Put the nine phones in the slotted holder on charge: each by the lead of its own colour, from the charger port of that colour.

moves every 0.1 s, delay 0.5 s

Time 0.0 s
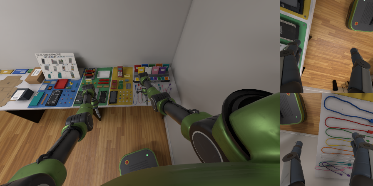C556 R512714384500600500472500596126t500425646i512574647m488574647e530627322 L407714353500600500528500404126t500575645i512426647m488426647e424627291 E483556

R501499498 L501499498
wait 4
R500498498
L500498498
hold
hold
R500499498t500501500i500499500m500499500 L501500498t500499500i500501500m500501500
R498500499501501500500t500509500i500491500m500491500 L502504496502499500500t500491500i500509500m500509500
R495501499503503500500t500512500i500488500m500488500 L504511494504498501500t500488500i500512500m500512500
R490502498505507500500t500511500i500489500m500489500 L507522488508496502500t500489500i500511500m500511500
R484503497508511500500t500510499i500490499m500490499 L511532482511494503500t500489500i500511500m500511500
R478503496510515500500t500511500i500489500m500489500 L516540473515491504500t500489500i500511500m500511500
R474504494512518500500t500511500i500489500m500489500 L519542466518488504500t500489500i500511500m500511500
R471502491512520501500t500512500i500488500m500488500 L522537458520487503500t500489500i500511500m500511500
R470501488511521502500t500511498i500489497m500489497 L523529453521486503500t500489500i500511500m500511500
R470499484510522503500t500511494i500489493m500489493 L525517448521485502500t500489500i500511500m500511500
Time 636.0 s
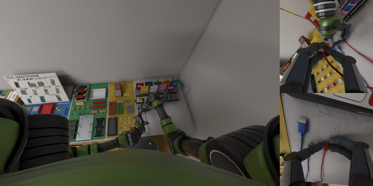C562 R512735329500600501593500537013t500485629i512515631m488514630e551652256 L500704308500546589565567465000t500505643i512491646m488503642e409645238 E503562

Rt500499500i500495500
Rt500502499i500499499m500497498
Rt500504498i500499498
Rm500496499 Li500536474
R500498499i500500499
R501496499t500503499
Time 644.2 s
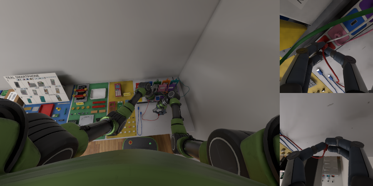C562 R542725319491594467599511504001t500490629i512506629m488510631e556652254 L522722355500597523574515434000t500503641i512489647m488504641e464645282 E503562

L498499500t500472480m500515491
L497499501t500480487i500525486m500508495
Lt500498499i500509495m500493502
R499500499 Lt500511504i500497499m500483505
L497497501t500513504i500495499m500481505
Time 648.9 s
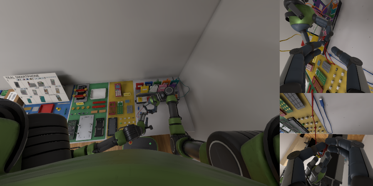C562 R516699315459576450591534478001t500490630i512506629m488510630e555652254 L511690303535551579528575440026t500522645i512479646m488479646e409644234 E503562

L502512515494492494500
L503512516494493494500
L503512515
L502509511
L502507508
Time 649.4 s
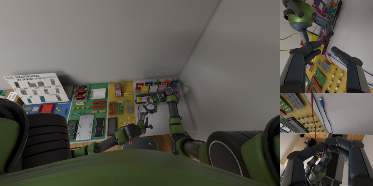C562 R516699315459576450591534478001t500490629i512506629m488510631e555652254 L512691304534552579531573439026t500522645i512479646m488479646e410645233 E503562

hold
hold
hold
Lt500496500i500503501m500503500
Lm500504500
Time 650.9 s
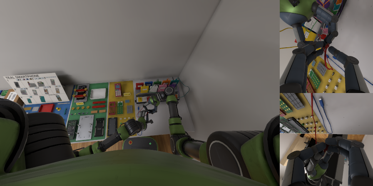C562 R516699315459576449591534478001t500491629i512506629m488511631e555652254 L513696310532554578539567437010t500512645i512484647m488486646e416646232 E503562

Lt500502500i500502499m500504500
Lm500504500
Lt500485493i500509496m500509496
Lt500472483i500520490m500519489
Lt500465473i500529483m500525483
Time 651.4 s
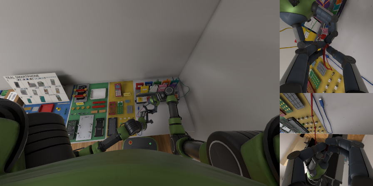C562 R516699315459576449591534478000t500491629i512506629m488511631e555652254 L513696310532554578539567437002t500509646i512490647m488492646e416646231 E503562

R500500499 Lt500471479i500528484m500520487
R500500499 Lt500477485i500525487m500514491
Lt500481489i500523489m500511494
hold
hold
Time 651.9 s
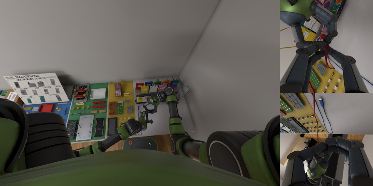C562 R516699315459576449591534478001t500490629i512506629m488510631e555652254 L513696310532554578539567437000t500504643i512491646m488500643e416646232 E503562

hold
Rt500502499m500496498
Rt500501500m500499500
Rt500499500i500501500m500501500
Rt500498500i500502500m500502500
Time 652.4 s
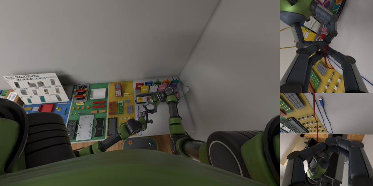C562 R516699315459576449591534478001t500490629i512506629m488510631e555652254 L513696310532554578539567437000t500504643i512491646m488501643e416646232 E503562

Rt500496500i500504500m500504500
Rt500495500i500505500m500505500
Rt500493500i500508501m500505500
Ri500507501 Li500523487
Ri500506501
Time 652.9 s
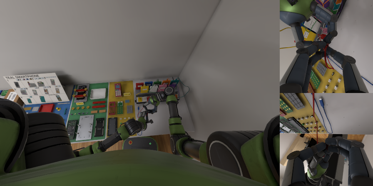C562 R516699315459576449591534478002t500490629i512507629m488511631e555652254 L513696310532554578539567437000t500504643i512491646m488501643e416646232 E503562

hold
R500499500
R502498503
R504497506
R504497506
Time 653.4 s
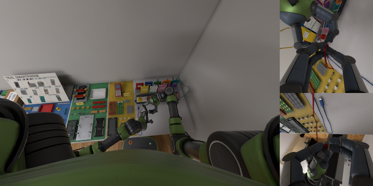C562 R516699315459576449591534478016t500482629i512515630m488516631e555652254 L513696310532554578539567437000t500504643i512491646m488501643e416646232 E503562

hold
hold
hold
hold
R502498502t500503500i500498500m500498500
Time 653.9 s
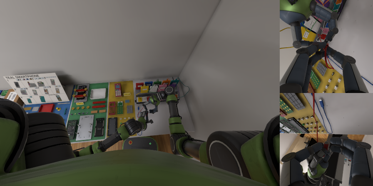C562 R516699316459576449591534478018t500482629i512517630m488517631e555652255 L513696310532554578539567437000t500504643i512491646m488501643e416646232 E503562

R506497504500501500500t500502499i500499499m500498499 L500499500t500481490i500524487
R513495502500504500500t500502500i500498500m500498500 L500495504498498500500
R521495493500509500500m500498500 L501490509496495499500
R530495477500515500500m500499500 L503481517492491499500
R536497461500519500500t500501500m500499500 L505473525489487498500
R538499452501521499500 L506465533486484498500
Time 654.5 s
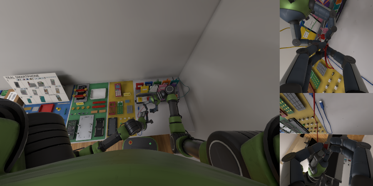C562 R517698318459576449591534478015t500484629i512516630m488516631e555652256 L513696310532554578539567437000t500504643i512491646m488501643e416646232 E503562

R536501453502519498500 L506462537485482497500
R528503465506511495500 L506460539484481497500
R521506479509502492500m500501500 L506460540484480497500
R514509493512494489500 L505460541484480497500
R510511502514488487500 L504462543484481498500
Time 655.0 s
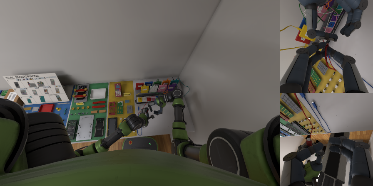C562 R528697309451576458586534461013t500485629i512515630m488514631e554653241 L514690317524562575547560435000t500504643i512491646m488501643e424649234 E503562

R507511506515485486500 L501466546483484498500
R506512507515484486500 L497471551483487498500i500525486
R506511507515484486500 L490478557484491499500
R506512507516484486500 L484485563484495499500
R506512507516484485500 L480491566485498499500
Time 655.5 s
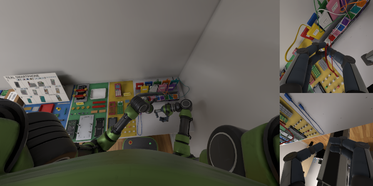C562 R537700302457585470587530461013t500485629i512515630m488515631e550652229 L516675333509576564566544439000t500504643i512491646m488501643e443653249 E503562

R505512507516484485500 L477497566485499498500
R505511507516484486500 L473505560486500498500
R505511506515485487500 L470513552487500499500
R505509505512488489500 L468521543489500499500
R504507503509491492500 L469527535490500499500t500479488i500526484m500513492
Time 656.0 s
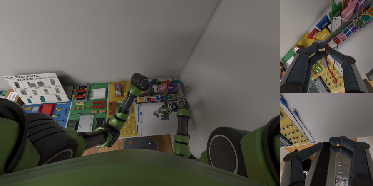C562 R539705305479596482597518486013t500485629i512515630m488515631e551651228 L512668354503589546574529439000t500504643i512492646m488501643e457649272 E503562

R502504502506494495500 L474529526491500499500t500478486i500528483m500515491
L480529519492500499500t500476485i500529482m500516490
L487524512494500499500t500475484i500530481m500517489
L493519506
L496511503498500500500m500516490
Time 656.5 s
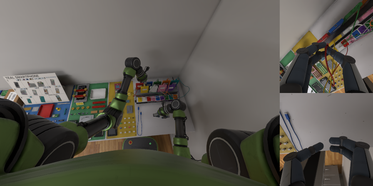C562 R542709308498600497600502506013t500485629i512515630m488515631e553651224 L502673374505595530574517435000t500504643i512492646m488501643e459642291 E503562

hold
L499501499
hold
hold
L504503501498499500500
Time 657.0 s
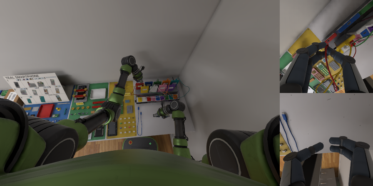C562 R543710308500600500600500509013t500485629i512515630m488515631e553651223 L497682379506597522574511434000t500504643i512492646m488502642e458639296 E503562

L507507502497499500500
L507511502
L504512501498500500500
L501511500
L500509499
L499507499
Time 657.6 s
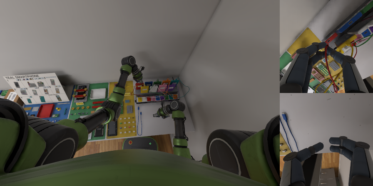C562 R543710308500600500600500509013t500485629i512515630m488515631e553651223 L498684380505598520574510434000t500504643i512492646m488502642e458638298 E503562

L499506499
L499507499
L499507499
L499510499t500476485i500531480
L498513499t500474484i500532479m500517489
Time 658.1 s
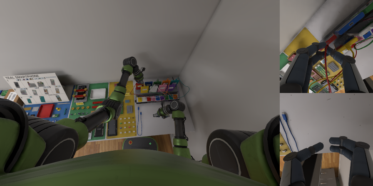C562 R543710308500600500600500509013t500485629i512515630m488515631e553651223 L499688380505598518574509434000t500504643i512492646m488502642e459637299 E503562

L497515498t500473482i500533478m500518488
L497517498
L498517498
L498515499t500470477i500528484
hold
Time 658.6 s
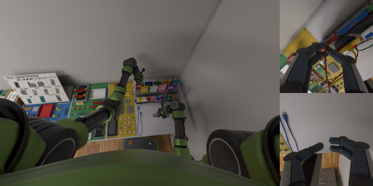C562 R543710308500600500600500509013t500485629i512515630m488515631e553651224 L499690381505598519574509434000t500504643i512492645m488502642e459637299 E503562

hold
L497512499t500472480i500530484
hold
hold
L497506499
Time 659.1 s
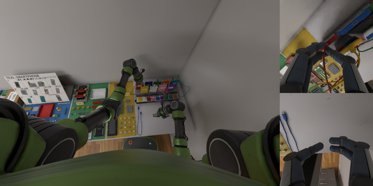C562 R542710309500600500600500509013t500485629i512515630m488515631e553651225 L498692382506598520574509434000t500502641i512490645m488503642e458638300 E503562

L498502499
L498498499
L499495499
L499494499
L500494498
L500495498
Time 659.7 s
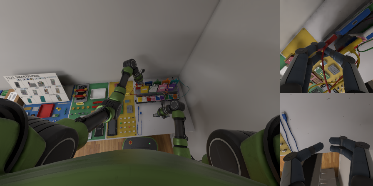C562 R542710309500600500600500509013t500485629i512515630m488515631e553651225 L498692382506598519574509433000t500501641i512490646m488503641e458638300 E503562

hold
hold
hold
hold
L500501499i500532482
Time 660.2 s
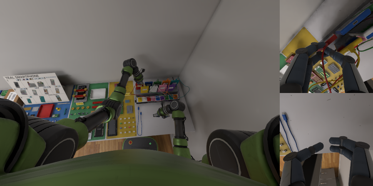C562 R543709308500600500600500509013t500485629i512515630m488515631e553651223 L498691380505598518574508434000t500501641i512489647m488503641e459638298 E503562

L499502499t500479486i500525487m500513492
L498502500t500493496i500509497m500505498
L497501501t500501500i500499500m500499500
L497499502t500502500i500498500m500498500
Lt500502500i500497500m500497500
L498497500t500503500i500496500m500497500
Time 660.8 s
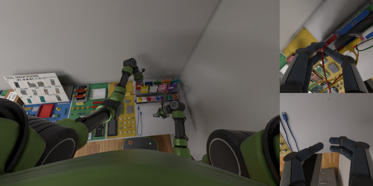C562 R543710308500600500600500509013t500485629i512515630m488515631e553651223 L498691380505598518574508434000t500501641i512489647m488503641e459638299 E503562

L499495500t500505501i500497499m500492501
L499490499t500514502i500492499m500483503
L500485499501500500500t500515504i500495500m500481505
L499474498505500500500t500513503m500485504
L499463496511500501500t500508502i500498500m500490502
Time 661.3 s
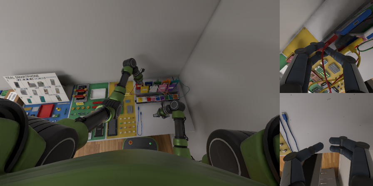C562 R543710308500600500600500509013t500485629i512515630m488515631e553651223 L498691381505598518574508434000t500504642i512486647m488501642e458637299 E503562

L499451495518500502500t500508501i500495500m500491501
L498444493524500503500
L498442489528500503500
L498445483530500503500t500499500i500501500m500501500
L500456466528500503500t500490497i500508498m500508498
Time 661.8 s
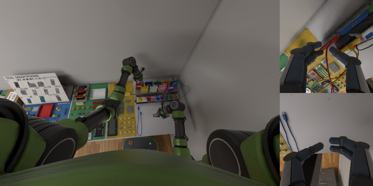C562 R543710308500600500600500509013t500485629i512515630m488515631e553651223 L498686381505598521574510434021t500519645i512480647m488483646e458638297 E503562

L500469448526500502500t500497500i500503500m500503500
L502484428524500502500t500488496i500510497m500510497
R499500499 L503494415522500502500t500503502i500499501m500499501
R493502500 L503500407521500502500t500503501
R484506503 L502504405519501502500
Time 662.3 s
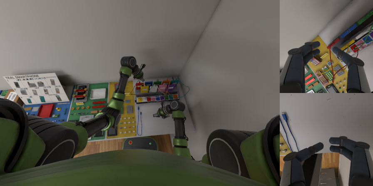C562 R543710308500600500600500509013t500485629i512515630m488515631e553651223 L497665379502586551574533441032t500525645i512476647m488476647e456646283 E503562

R470513508 L499512410516503502500
R457519513 L496521417513505503500
R446524517 L493532425508508503500
R440526519500499500500 L491541431505510504500
R437528519 L490548434502511504500
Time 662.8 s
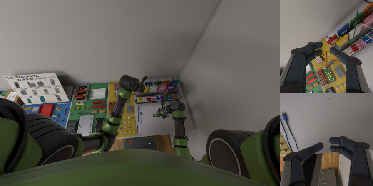C562 R542710308500600500600500509013t500485629i512515630m488515631e553651224 L498660351500566575572552454023t500521645i512480646m488481646e443653248 E503562

R437528519 L490551436501512505500
R440527520501499501500 L490551437500512505500
R444524521 L490550441500512505500
R453521523 L492546455500510504500
R462517523 L495540471500508503500
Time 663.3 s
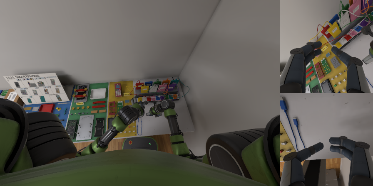C562 R525718314501600500600499509013t500485629i512515630m488515631e557652234 L497670321504555583567561457025t500522645i512479647m488480647e416645227 E503562

R473512520 L498530489
R482508514 L501520500
R490504508 L502511503
hold
hold
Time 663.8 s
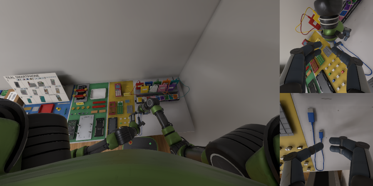C562 R503728323501600500599499510013t500485629i512515630m488515631e553653249 L493689299512555583556565448026t500522645i512479647m488480647e396637233 E503562

hold
hold
R500500503 L501499500500500501500
R500501508500501500500
R499502514 L501499499500500502500
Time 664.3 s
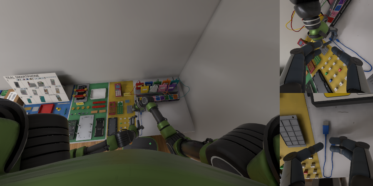C562 R497731327500600500599500510013t500485629i512515630m488515631e550652254 L493696299514555582553566447026t500522645i512479647m488480647e397638231 E503562

R499503519500502500500 L501499499
R499504521
R500505522 L501499499500500501500
R500506517
R501507512
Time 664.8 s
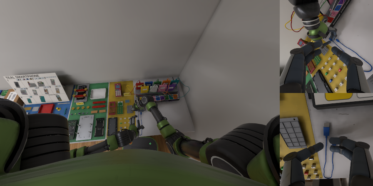C562 R497731330500600500600500510013t500485629i512515630m488515631e550652256 L493696299514555582553566447026t500522645i512479647m488480647e398638232 E503562

R500506506
R501505502
R500503501
hold
L500500499
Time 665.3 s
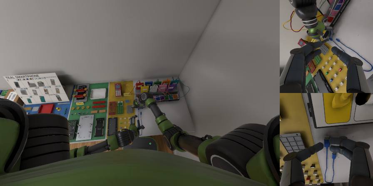C562 R497733337500600500600500509013t500485629i512515630m488515631e547650263 L494696299513556582552567446026t500522645i512479647m488480647e398638232 E503562

Rt500503500i500496500m500496500
Rt500504500m500495500
Ri500495500m500495500
Rt500499501i500495501m500500499
Rt500501500i500499500m500499499
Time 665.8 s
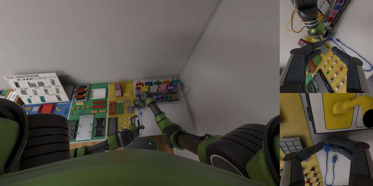C562 R496735338500600500600500509013t500485629i512515630m488515631e546650265 L493696299513556582552567446026t500522645i512479647m488480647e398638232 E503562

Rt500503498i500500499m500497498
hold
R501498498t500502499i500500499m500497499
R501496498
R501491498t500501500
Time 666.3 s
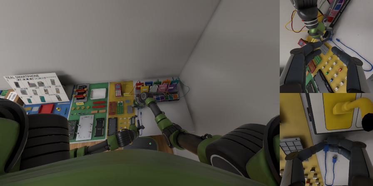C562 R496735338500600500600500509007t500487629i512509631m488512630e546650265 L493696299513556582552567446026t500522645i512479647m488480647e398638232 E503562

R501486497
R501479493t500502499
R501474489498501501500
R501472485494502501500
R500472482489503502500
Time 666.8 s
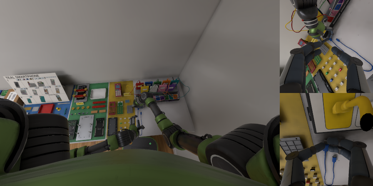C562 R497734338500600500600500509005t500488629i512510630m488511630e546650264 L493696299513556582552567446026t500522645i512479647m488480647e398638232 E503562

R500474479484504503500
R499476478480504504500i500499500
R499478477478505505500
R499479477477505505500t500503499
R499479476477505505500
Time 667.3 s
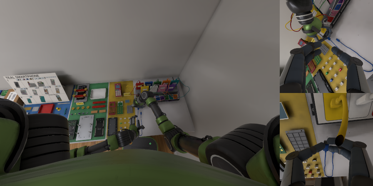C562 R497725334499600496600501507005t500489629i512510630m488511630e548651260 L493696299513556582552567446026t500522645i512479647m488480647e398638232 E503562

R499479477477505505500
R499479477477505505500m500497499
R499480476477505505500t500503498i500499500m500496499
R499480476477505505500
R500481478479505504500
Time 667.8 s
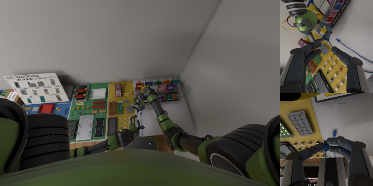C562 R496716325492595469600508499004t500489629i512509630m488512631e548651262 L493696299513556582552567446026t500522645i512479647m488480647e398638232 E503562

R500485482482504504500
R500489486487503503500
R500493491492502502500
hold
hold
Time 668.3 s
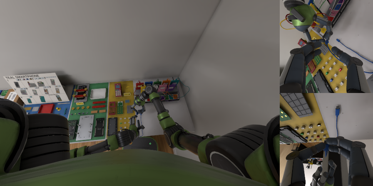C562 R495708316483581443599513489004t500490628i512508630m488512632e548650265 L493696299513556582552567446026t500522645i512479647m488480647e398638232 E503562

hold
hold
L502500507501502500500
L503501514501503500500
L504505518502504500500
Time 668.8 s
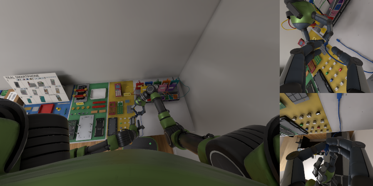C562 R495705312479573435598514485004t500490628i512508629m488512632e549650265 L493696299513556582552567446026t500522645i512479647m488480647e398638232 E503562

Rt500502499m500495497 L503510516502505500500
L501514513502505500500
L499514510502505500500
L496512507502504500500
L495509504
L494507502
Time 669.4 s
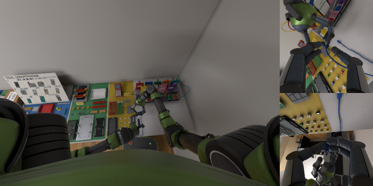C562 R495705312479573435598514485004t500490628i512508629m488512632e549650265 L494696303516555582550567446026t500522645i512479647m488480647e402639227 E503562

L495505500
hold
hold
hold
Lt500496500i500504500m500504500
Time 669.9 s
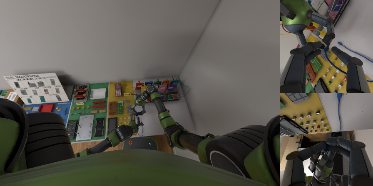C562 R494705312479573435598514485004t500489628i512508629m488512631e549650265 L493701306520553582547568445026t500522645i512479647m488480647e405639222 E503562

Li500505500m500505500
Lt500496500i500505500m500505500
Lt500496500i500505500m500505500
Lt500496500i500505500m500505500
Lt500496500i500505500m500505500
Lt500496500i500505500m500505500
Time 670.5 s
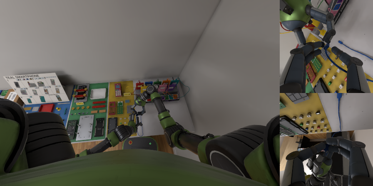C562 R494705312479573435598514485004t500489628i512508629m488512631e549650265 L492702307520553582547569445023t500521645i512481647m488481647e405639221 E503562

Lt500496500i500505500m500505500
Lt500496500i500505500m500505500
Lt500496500i500506500m500505500
Lt500498500i500501500m500506500
Lt500501500m500506500
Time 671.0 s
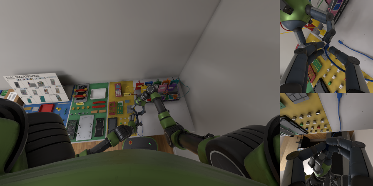C562 R494705312479573435598514485004t500489628i512508629m488512631e549650265 L492702307520553582547569445010t500515645i512488647m488488647e405639221 E503562

Lm500506500
Lt500485493i500514494m500510495
Lt500471483i500525487m500519487
Lt500463474i500533480m500525481
Lm500522484
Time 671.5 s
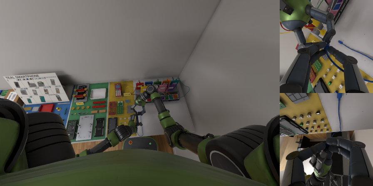C562 R494705312479573435598514485004t500489628i512508629m488512631e549650265 L492702307520553582547569445001t500511646i512491648m488495647e405639221 E503562

Lt500468477
Lm500519487
hold
hold
hold
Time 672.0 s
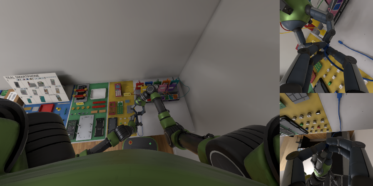C562 R494705312479573435598514485004t500489629i512508629m488512631e549650265 L492702307520553582547569445000t500506643i512492647m488504643e405639221 E503562

Rt500501500m500497499
Rt500501500m500499500
Rt500498500i500502500m500502500
Rt500497500i500503500m500504500
Rt500495500i500505500m500505500
Rt500494500i500507500m500505500
Ri500506501
Rt500498500m500501499
hold
Rt500500501
